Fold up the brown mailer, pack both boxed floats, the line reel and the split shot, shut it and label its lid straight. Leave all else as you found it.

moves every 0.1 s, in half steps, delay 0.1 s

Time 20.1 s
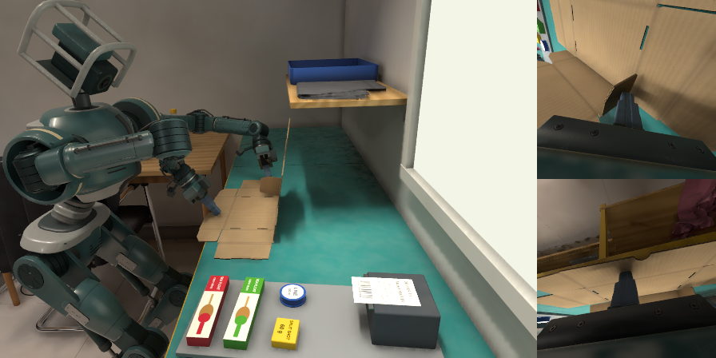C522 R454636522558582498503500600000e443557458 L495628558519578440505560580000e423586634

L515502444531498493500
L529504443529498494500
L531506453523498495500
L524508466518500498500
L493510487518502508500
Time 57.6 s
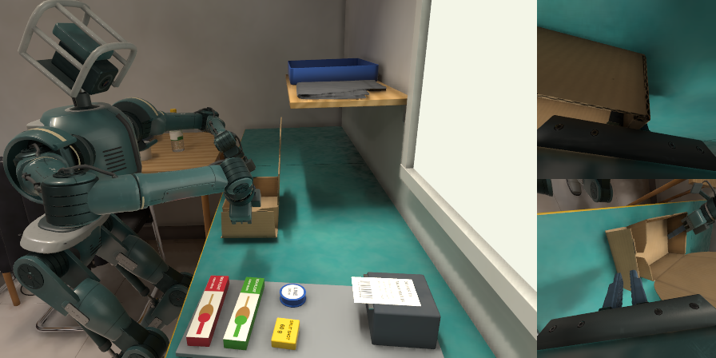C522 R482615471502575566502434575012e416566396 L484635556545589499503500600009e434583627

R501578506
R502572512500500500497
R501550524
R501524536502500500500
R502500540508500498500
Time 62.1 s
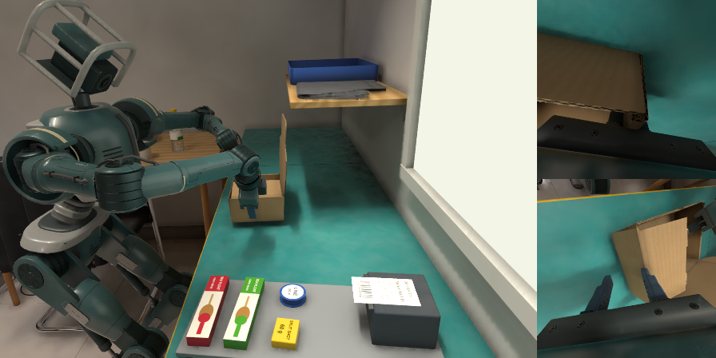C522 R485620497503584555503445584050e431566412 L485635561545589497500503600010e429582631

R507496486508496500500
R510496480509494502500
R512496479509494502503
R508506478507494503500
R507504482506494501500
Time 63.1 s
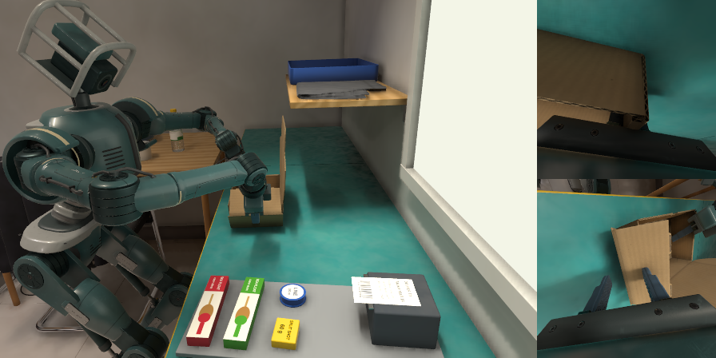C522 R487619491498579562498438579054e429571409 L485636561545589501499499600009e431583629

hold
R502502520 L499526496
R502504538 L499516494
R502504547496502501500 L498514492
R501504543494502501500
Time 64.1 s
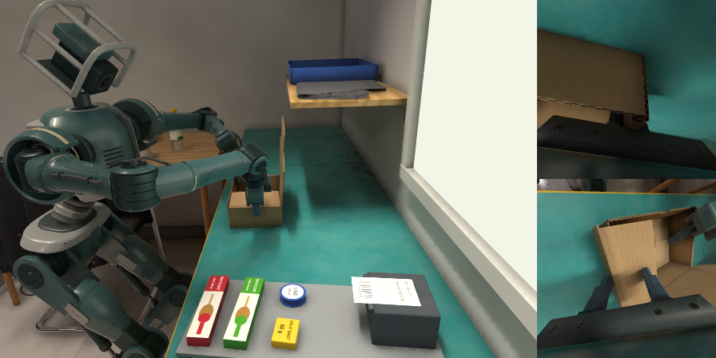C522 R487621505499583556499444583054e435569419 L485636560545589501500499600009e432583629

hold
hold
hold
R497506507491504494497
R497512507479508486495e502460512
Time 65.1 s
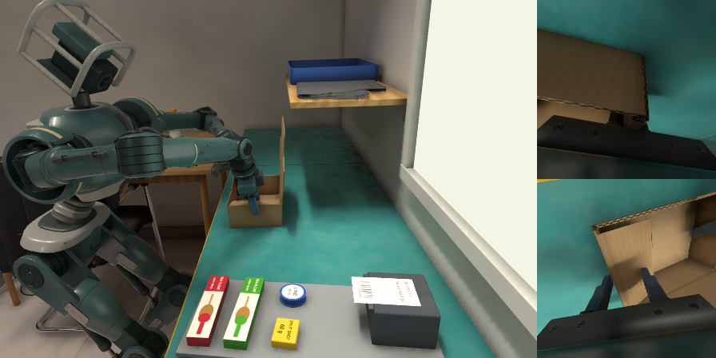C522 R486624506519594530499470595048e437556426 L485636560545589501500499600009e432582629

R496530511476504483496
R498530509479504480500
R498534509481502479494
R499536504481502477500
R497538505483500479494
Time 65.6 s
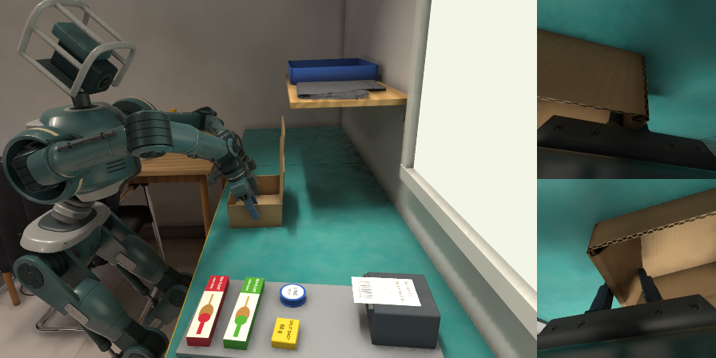C522 R486630506538592506500494600041e439548437 L485636560545589501500499600009e432582629

R498528498491500488500
R497518496500500498494
R498510490502500502500
R500504488502500500494
R501498484500500500500
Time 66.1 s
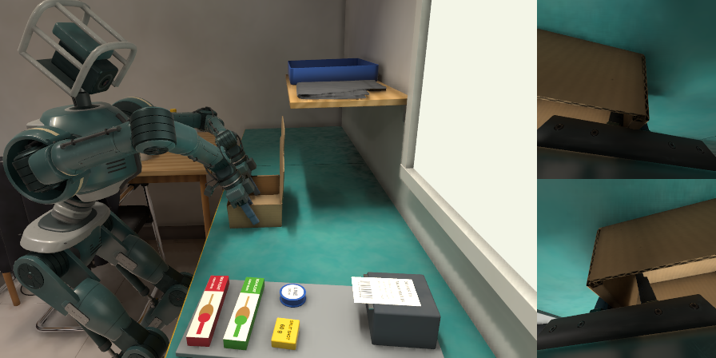C522 R486634504546589501499499600030e440548441 L485636560545589501500499600009e432582629

R503496483498500500494
R503496487
R504496489496502501494
hold
R504500491496500499494
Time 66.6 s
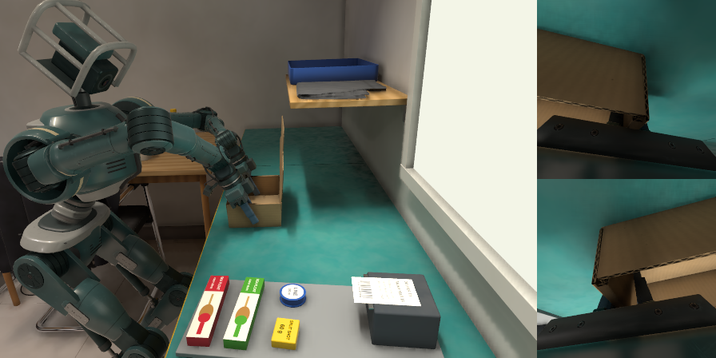C522 R485633503545589502499498600024e439547439 L485636559545589500501500600009e432583628

hold
R503500493
R503500493496500501494
hold
hold
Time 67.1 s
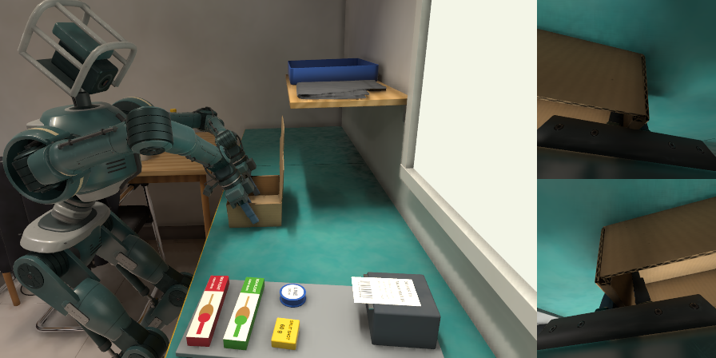C522 R486632502545589502499498600021e439547438 L485636559545589500500500600009e432583629

R501502496496500499494
R501500496498500498490
R502498498498500500491
R502496502498500500493
R500498502498500500494
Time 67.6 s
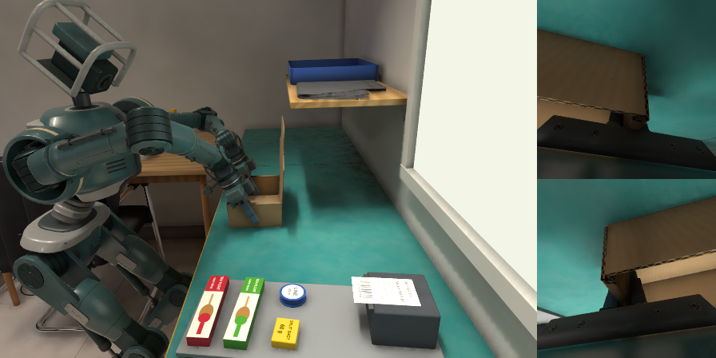C522 R486632501545589501500499600010e439547438 L485636559545589500500500600009e432583628

R499498504500500500495
R499498504500500500495
hold
hold
R501512504502500500504
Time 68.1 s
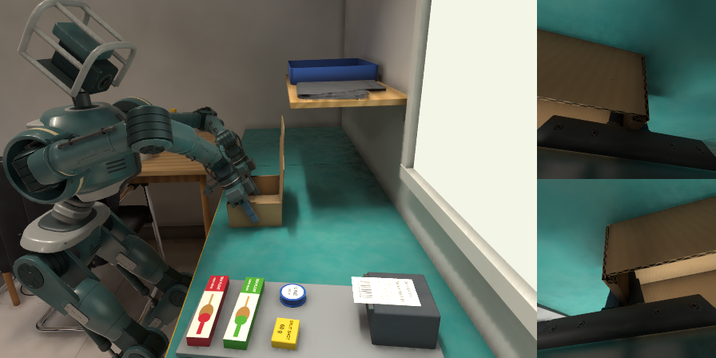C522 R486632501545589499500501600009e439547439 L485636559545589500500500600009e432583629

R501524504
R501530504
R498540502
R498550500
R498556500500500502504
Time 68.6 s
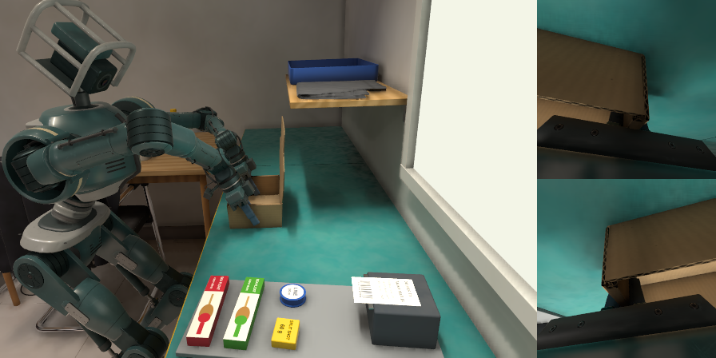C522 R486634501546589500500500600010e439548439 L485636559545589501500499600009e432583628

R498548500
hold
hold
R500524500 L502510502
R500506500500500500510e499494506 L502504502501500496510
R500498502500500500504 L503498504501500496504
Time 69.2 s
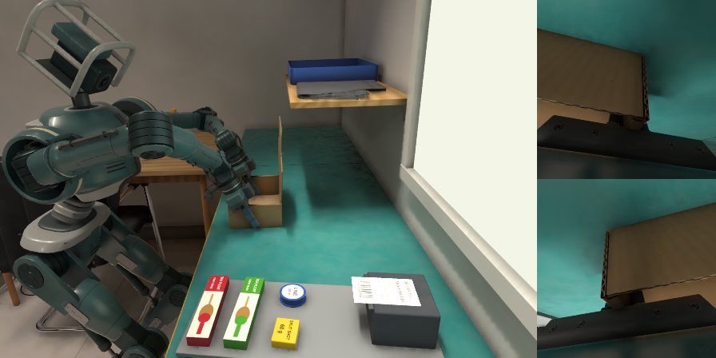C522 R486636501545589501499500600009e440549439 L485636559545589501500499600009e432583628

R502492502499500496508 L501494504502500498511
R502490502 L500492502
R500484500 L500486500
R490472500 L496470501
R480458500 L492452500
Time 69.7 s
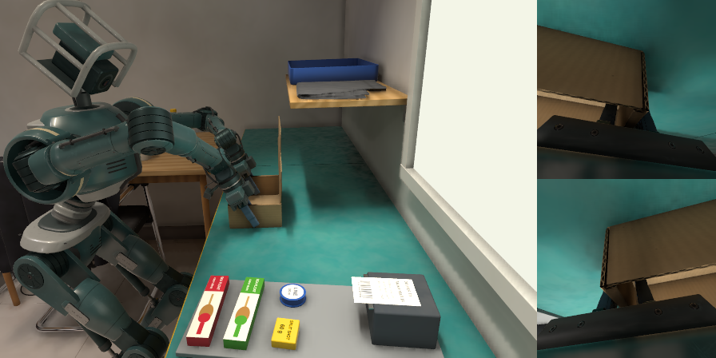C522 R486634501546589500499500600026e439547439 L485633560545589501500499600026e432582628

R467436501 L488426500
R458422496500502502500 L484408501496498501500e496462509
R458422484501510504500 L483410506489492506500
R463438471501520506504 L486426509481484514503
R475464460504528507500 L490444512477480519500
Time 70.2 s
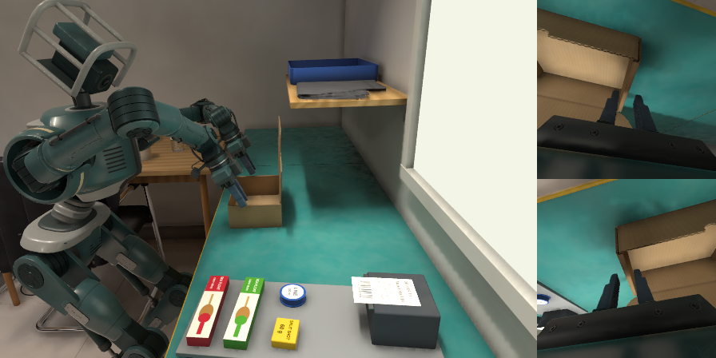C522 R477616500545589499503500600026e433536434 L481613560544590499497503600026e431574630

R484488452504532509500 L490460512475480519500
R489500449502534510500 L492468512475480519500
R489502449502534510504 L494468511475480519504
R492504451504534509500e488496480 L494468511475478517500
R492504451504534509500 L494468511475478517500
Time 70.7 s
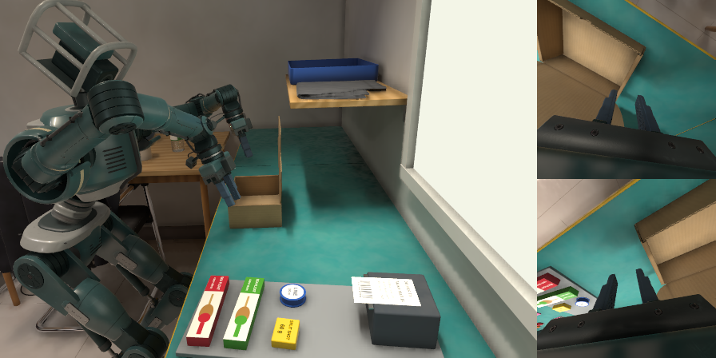C522 R472611487536593490531498595034e428533426 L479601563529594484476523594033e426571634

R492504451502534510500 L494468511475480517500
R491504449502534510505 L494468509475480519503
R490506445504534507500 L494468511475480519500
R492506440506534507500 L494468511475480517500
R492508434508534507500 L494466511475480517500
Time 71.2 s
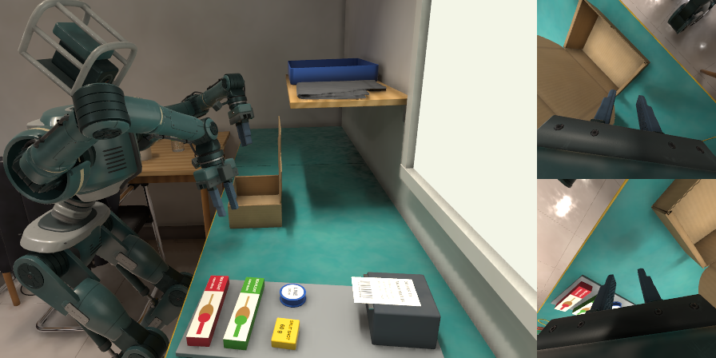C522 R470612473524596483560499580039e424533419 L477592566518593466453538580036e421570637

R493510430509534504504 L494466509475480519504
R493512426509534504500e465512450 L496466509475478519500
R495512426509534504503e464510454 L496468511477480517500
R495510427509532504500 L496474509481484514500
R495510427509532504500 L497480507486488511500
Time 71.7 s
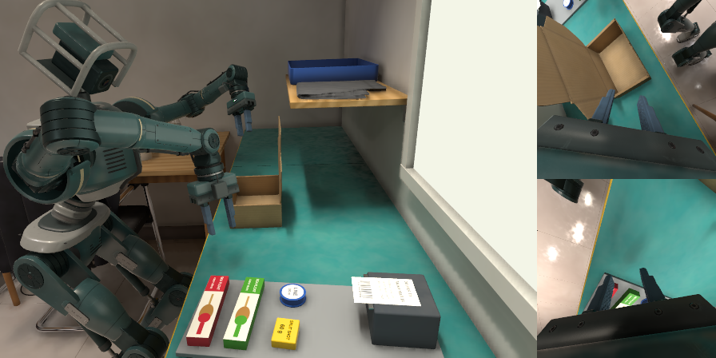C522 R468615454514598486583497556046e416537405 L476582569511585448432545559040e417569639

R495510427507534505500
R495510427507534505504e464538454
R495510426509534504500 L500500500500500500500
R495512426509534502500
R495510427509534502500 L500500500
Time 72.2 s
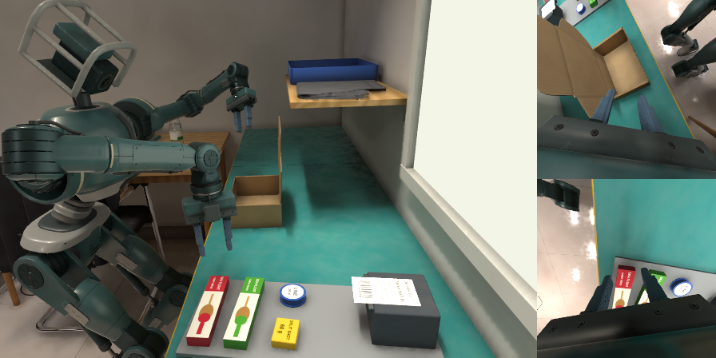C522 R467617436506599490595497530050e405545393 L475580570510582443427545552040e415569640

R495510429509534504505e467536470
R495512427509534504500
R493518430507532505500
R496524450505524503500
R499530474502514502500
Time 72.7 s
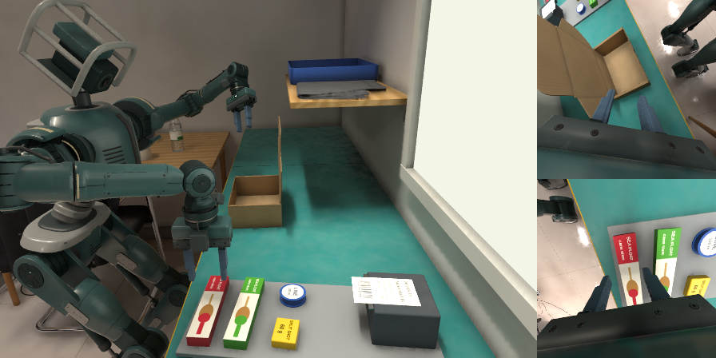C522 R466621414501600499600499495055e396553386 L475579570510582443427545552040e415569640

R500522488
hold
hold
R500500502
hold
hold
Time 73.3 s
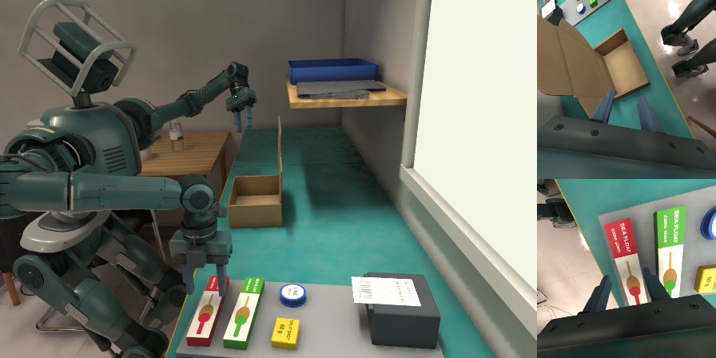C522 R465625410500600500599500489055e395555385 L475580570510582443427545552040e415569640

hold
R498498500 L498500498
hold
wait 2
R502518491500498500500
R505538485
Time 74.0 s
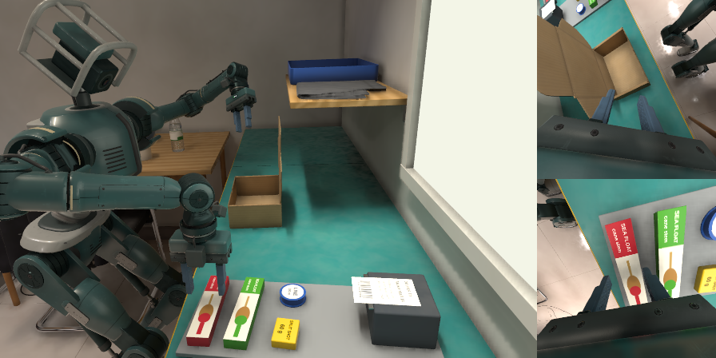C522 R465625410500600500599500489055e395555385 L475579570510582443427545552040e415569640

R504546489
R502540498
R500522500
hold
R500500500
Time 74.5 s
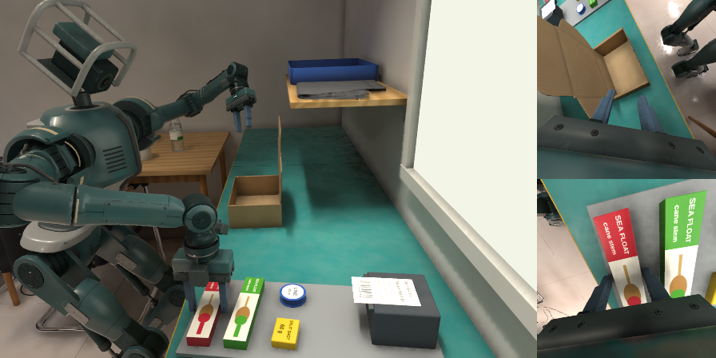C522 R466634408500600500599500490055e397558385 L475580570510582443427545552040e415569640

R500500500500500500497
hold
R500500500500500500497
hold
R500500500500500500497
hold
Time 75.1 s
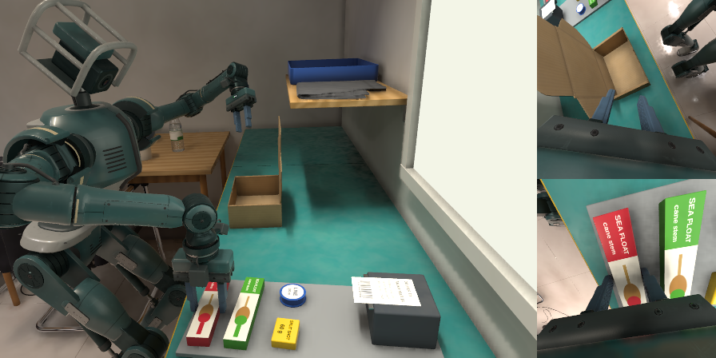C522 R466634408500600500599500490049e397558385 L475580570510582443427545552040e415569640

R500500500500500500497
hold
R500500500500500500497
hold
R500500500500500500497
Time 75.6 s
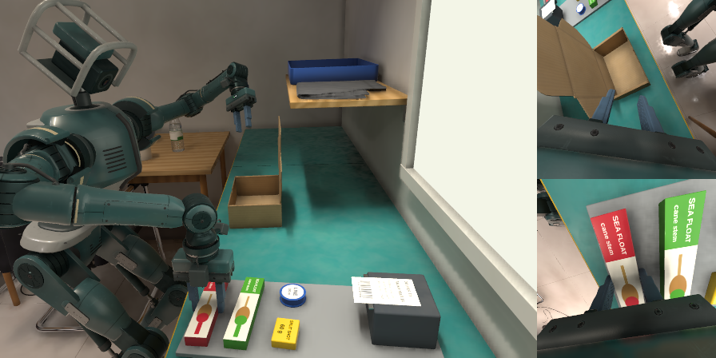C522 R466634408500600500599500490042e397558385 L475580570510582443427545552040e415569640

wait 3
R498478500
R499456506
R503442532
R504442558e517468515
R509454580500498500500e531468522
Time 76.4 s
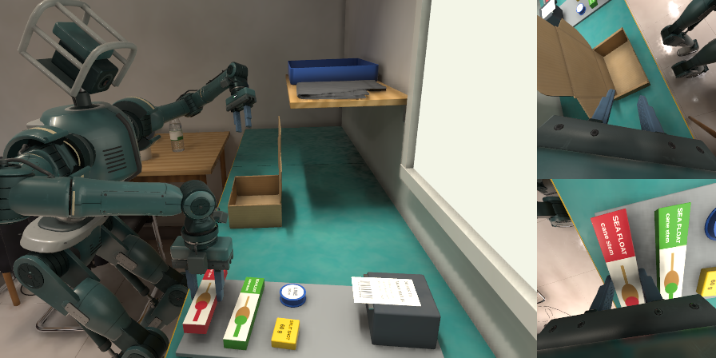C522 R466626411500600500599500490041e396556385 L475579570510582443427545552040e415569640

R509470594500496500500e543470530
R511480600
R511480600500496500500
R511480600
R511478600500496500500
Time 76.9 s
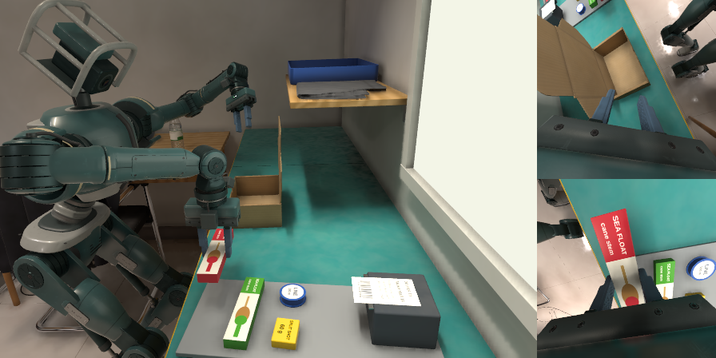C522 R468617436500600499600500492041e407548393 L475580570510582443427545552040e415569640

R511478600
R511480600500498500500e551476559
R510480598502496500500e548476562
R512480598e545478566
R513488600500498500500e545488570
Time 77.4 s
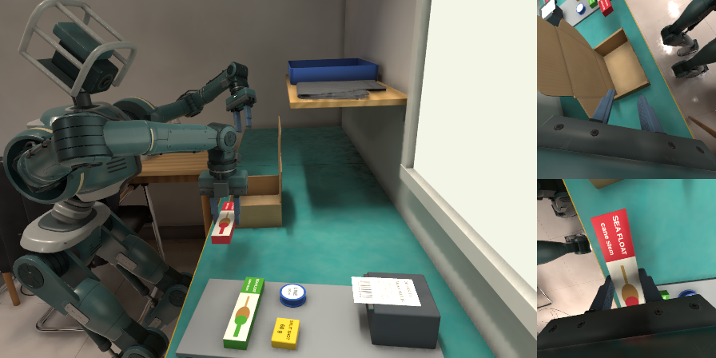C522 R471612461500600499600500495041e422542408 L475579570510582443427545552040e415569640

R513494601500498500500e547496576
R511502602e543500577
R511506600502498500500e539504580 L500498500
R513508601e534506585
R513506601500498498500
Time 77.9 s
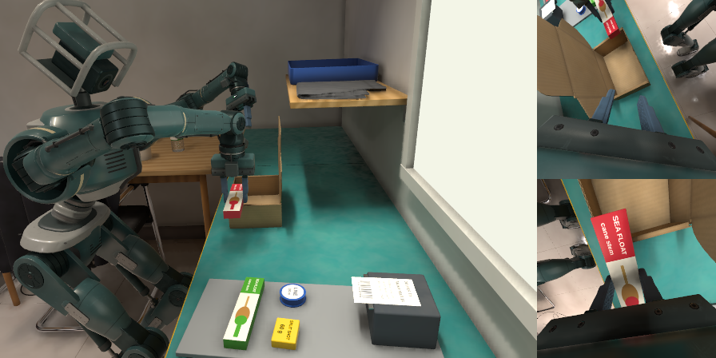C522 R474611491499600499600501497041e434541429 L475579570510582443427545552040e415569640

R513506601500496498500
R513506601 L500500500
R513506600
R512508598500498500500
R511506581
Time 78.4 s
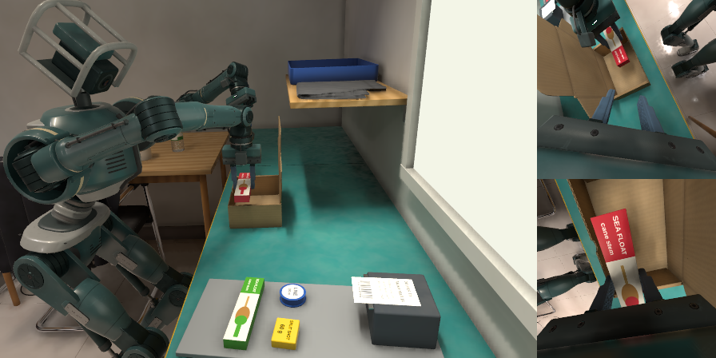C522 R477613519500600499600500499041e440545455 L475579570510582443427545552040e415569640

R508504558
R504500528
hold
R500500500
hold
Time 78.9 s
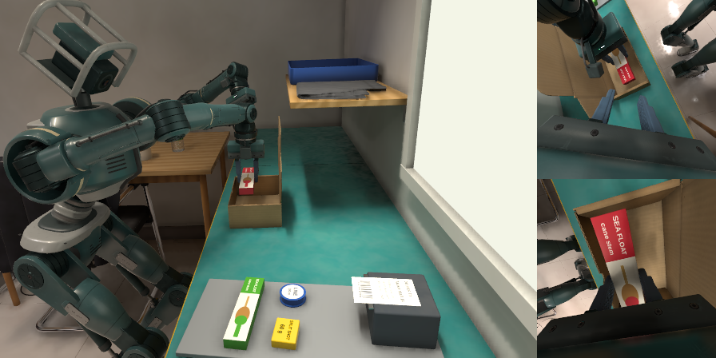C522 R479614532500600499600500500041e440549468 L475579570510582443427545552040e415569640

R502506500
R502538500
R502570498502498500500
R502584498
R504580497
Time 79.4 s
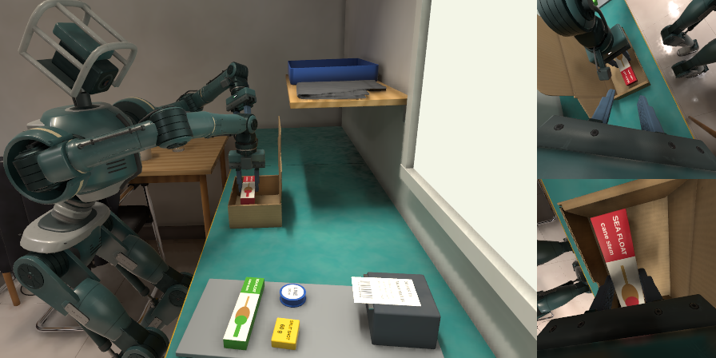C522 R479624532500600500600500501041e441553468 L475579570510582443427545552040e415569640

R502560500
R500538500500500500512
R500518500
R500506500
hold
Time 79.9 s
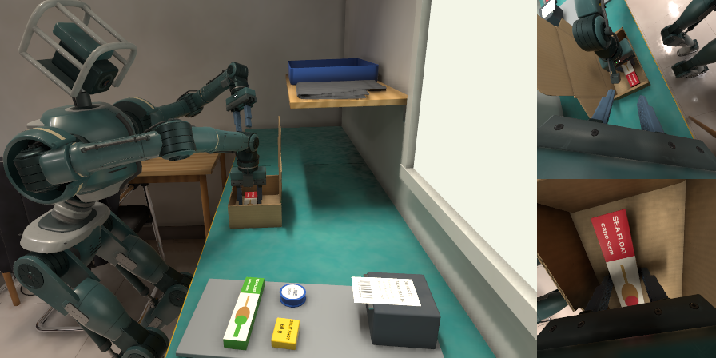C522 R479636532500600500600500501051e443560469 L475579570510582443427545552040e415569640

hold
hold
R500476500
R500450500e495468495
R500424498e492454493
R499406494e490446490
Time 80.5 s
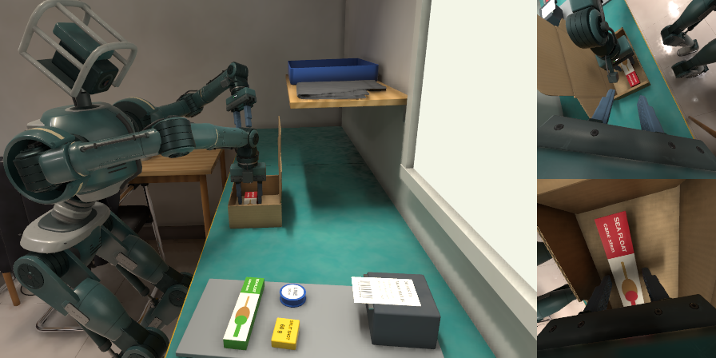C522 R479632532500600500600500501053e442557468 L475579570510582443427545552040e415569640

R502416469
R504438440500502500500
R502468414
R503490399500504500500
R505502395
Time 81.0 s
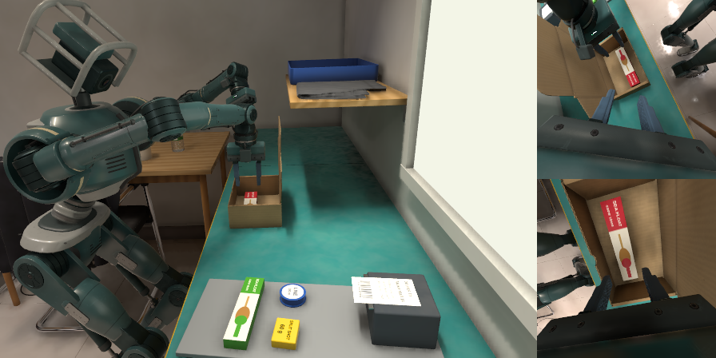C522 R480612523500600500600500500053e440545456 L475579570510582443427545552040e415569640

R505502395500504502500
R503502395
R504502393498504500500e475494421
R504502393498504500500e470494425
R503502397500504500500e468500427
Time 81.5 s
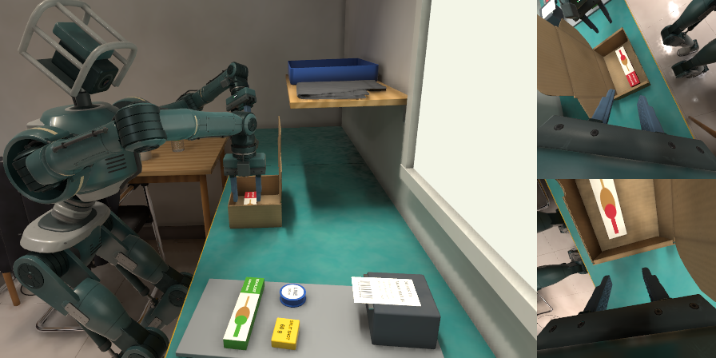C522 R481612491500600500600500496053e435544431 L475579570510582443427545552040e415569640

R503506397500504500500e467504429
R505508395500504500500
R505510395500504500500
R505514395498506502500
R505514395
